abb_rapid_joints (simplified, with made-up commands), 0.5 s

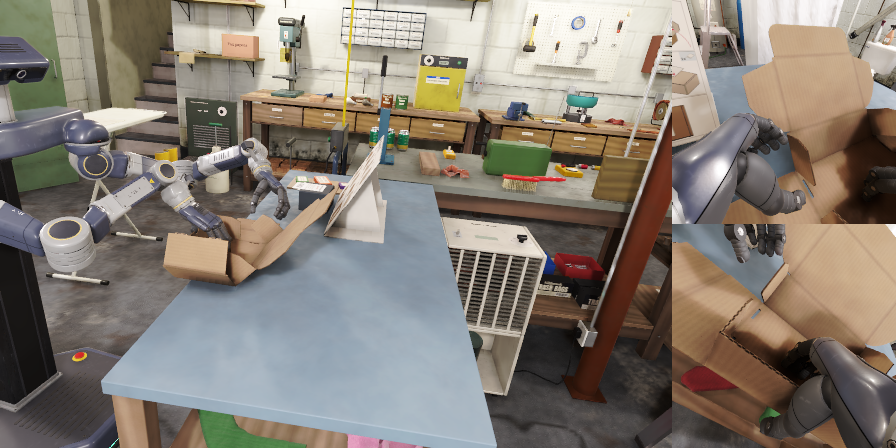R joints -11 80 -72 74 39 -91 68, 511 151 15, 2 1 -100, 99 15 3, 71, tips 16 3 125, 21 88 125, 4 90 124, -12 85 121, -27 86 109. L joints 56 75 -55 64 97 -73 10, 611 302 91, -1 -67 -74, -100 4 -3, 63, tips 15 -7 124, 21 -86 125, 4 -86 125, -12 -87 122, -27 -89 109. Torso joints 395. Base. Camera 1120 -826 575, -23 90 -38, 96 27 7
T_ROB_R: MoveAbsJ [-10.9,80.5,-71.9,74.3,39.0,-90.9,68.4], v10, fine, tool0;
T_ROB_R: g_MoveTo 71.4;
T_ROB_R: Set_thumb [15.7,2.9,124.9];
T_ROB_R: Set_index [20.6,88.3,124.7];
T_ROB_R: Set_middle [3.6,90.3,124.0];
T_ROB_R: Set_ring [-12.2,84.7,121.3];
T_ROB_R: Set_little [-26.9,86.2,109.2];
T_ROB_L: MoveAbsJ [56.2,74.7,-54.6,64.1,97.4,-72.9,10.2], v10, fine, tool0;
T_ROB_L: g_MoveTo 63.5;
T_ROB_L: Set_thumb [15.0,-7.4,124.2];
T_ROB_L: Set_index [21.4,-85.6,125.1];
T_ROB_L: Set_middle [4.1,-86.1,125.2];
T_ROB_L: Set_ring [-12.1,-86.8,121.7];
T_ROB_L: Set_little [-27.2,-88.7,109.3];
Set_torso [395.0];
Set_base [0.0,0.0,0.0];

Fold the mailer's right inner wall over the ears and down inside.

T_ROB_R: MoveAbsJ [-10.7,79.7,-72.0,73.6,39.7,-90.4,67.6], v20, fine, tool0;
T_ROB_R: g_MoveTo 70.6;
T_ROB_R: Set_thumb [15.3,3.5,124.9];
T_ROB_R: Set_index [20.9,88.1,124.9];
T_ROB_R: Set_middle [3.9,89.5,125.7];
T_ROB_R: Set_ring [-12.2,84.5,121.3];
T_ROB_R: Set_little [-27.0,86.2,109.1];
T_ROB_L: MoveAbsJ [52.2,65.9,-45.7,60.6,107.7,-70.5,3.5], v80, fine, tool0;
T_ROB_L: g_MoveTo 63.6;
T_ROB_L: Set_thumb [15.0,-7.7,124.2];
T_ROB_L: Set_index [21.3,-85.3,125.1];
T_ROB_L: Set_middle [4.1,-85.7,125.2];
T_ROB_L: Set_ring [-12.0,-86.5,121.7];
T_ROB_L: Set_little [-27.2,-88.9,109.2];
Set_base [0.1,0.0,0.0];
